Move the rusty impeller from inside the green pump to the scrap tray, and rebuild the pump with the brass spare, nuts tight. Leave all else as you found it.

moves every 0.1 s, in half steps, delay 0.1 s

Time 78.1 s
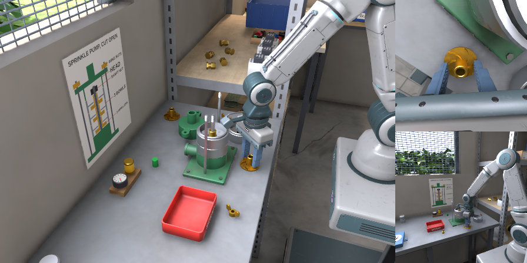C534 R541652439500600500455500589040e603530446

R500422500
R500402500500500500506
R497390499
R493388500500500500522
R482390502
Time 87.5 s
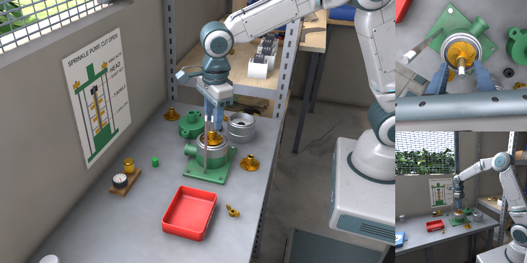C534 R513625441500600501456499590040e594534448

R501538502
hold
R500506500
R500500500
R500500500500500500460
hold
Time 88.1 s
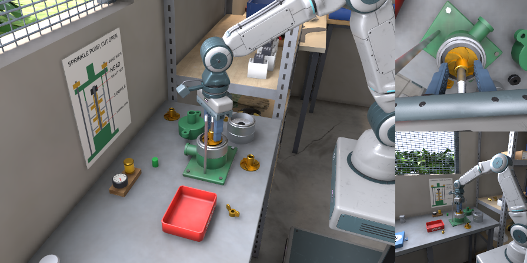C534 R513631441500600501456499590040e592535448

hold
hold
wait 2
R500478500
R500454500
R500424500
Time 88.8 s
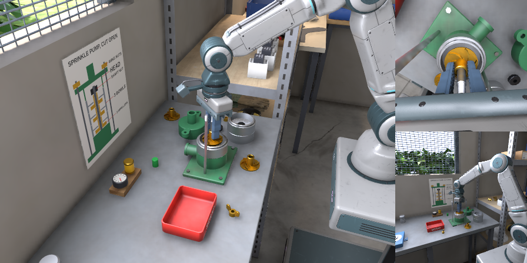C534 R513628441500600501456500590020e594534448

R503404501
R502390499
R503388498500502500500
R509396488500506500500
R516410473500510500500
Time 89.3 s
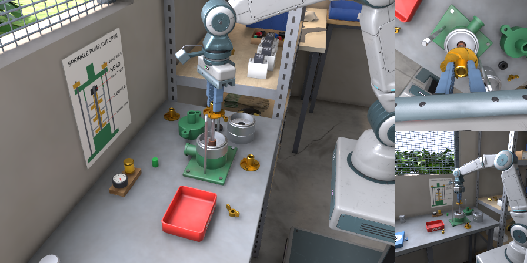C534 R513603441500600501457499590020e601531446

R527444453499510498500
R536480437499510498500
R542524427500512500500
R543552426500514500500
R538576432500516500500
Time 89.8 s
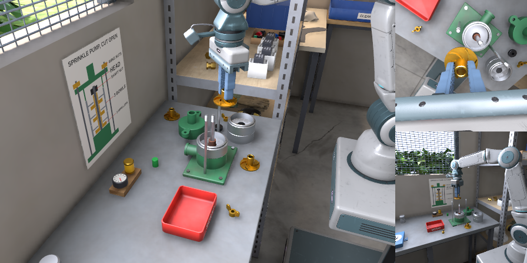C534 R521597427500600501466499594020e607528442

R532586442499516498500
R527596453498516501500
R522600460498516501500
R518602468500514500500
R513604475500514500500
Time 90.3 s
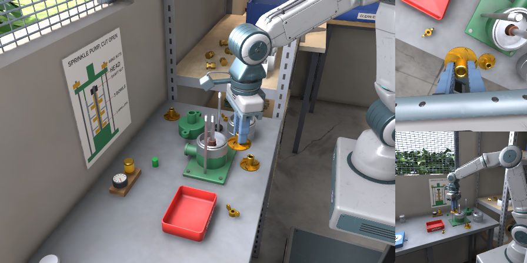C534 R529620414500600500480500598020e605529439

R509608485500512500500
R506606491500512500500
R502592496
R500572500
R500548500
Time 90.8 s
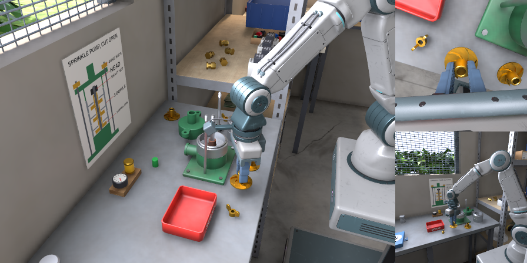C534 R530646410500600501488499599020e594534437

R500532500
hold
R500504500500500500520
R500502500
hold
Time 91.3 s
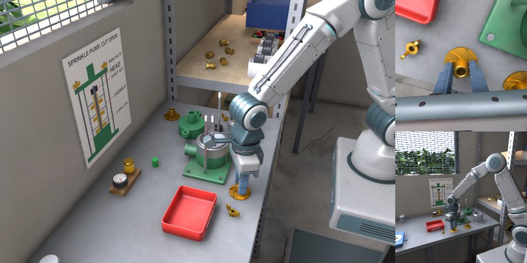C534 R530652410500600500488500599040e591536436

hold
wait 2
R500478500
R501454502
R499422503498498501500
R497404507500494500514
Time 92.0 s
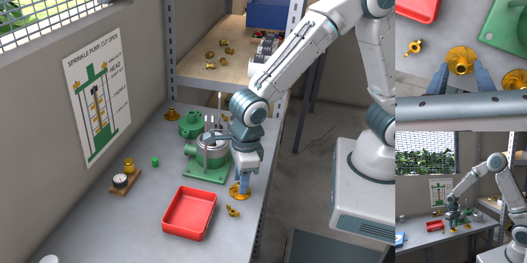C534 R531646411500600500488500599040e596533437

R491392515500490500500
R486392527500486500514
R481396538500484500500
R475402546500484500514
R467410556500484500500
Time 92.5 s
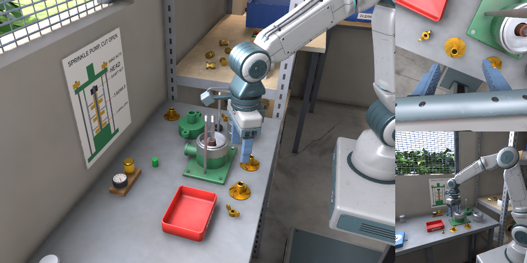C534 R527619416499600500478500597081e606529441

R461422566500484500503
R458446576502484499500
R456474577502486499500
R461518569500488500500
R467556556500488500500
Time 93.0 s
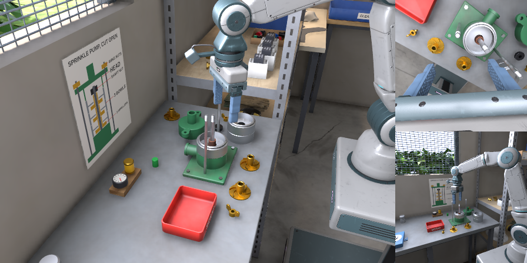C534 R517605434500600500465500594085e602530445

R478588537500486500500
R485604521500488500500
R495600510500492500500
R499586503
R500562500
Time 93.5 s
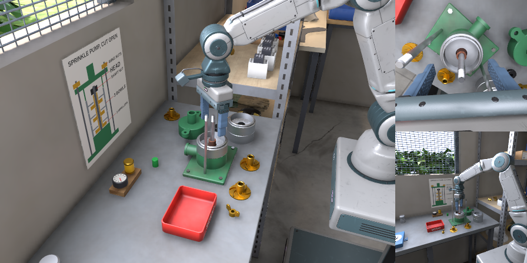C534 R513628441501600500456500590085e592535448

R502540499
R500518500
hold
R500502500
R500502500500500500460
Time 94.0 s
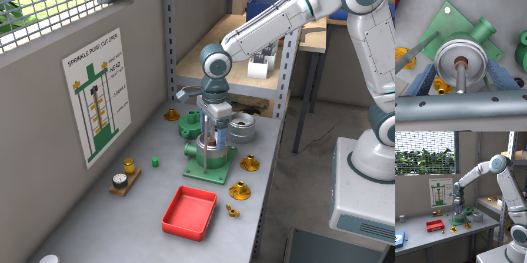C534 R513635441500600500456500590085e590536448

R500502500500500500460
R500502500500500500460
R500502500500500500490
R500502500500500500490
R500502500500500500490
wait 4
R500482500
R500458500
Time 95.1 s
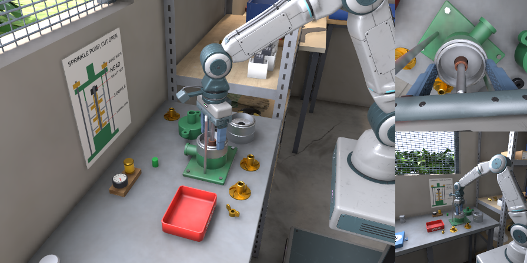C534 R513634441500600500456500590079e591536448

R502422499
R502400499
R500388500
R500388500
R503388501
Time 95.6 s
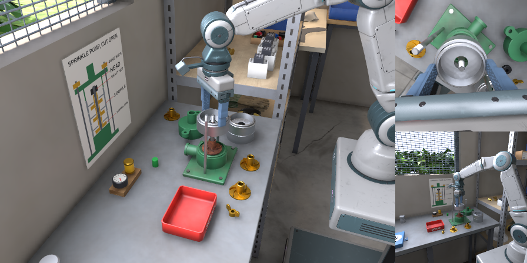C534 R513610441500600500456500590079e598532447

R505390504
R514400519500498500500
R529416539
R548442562
R560468578
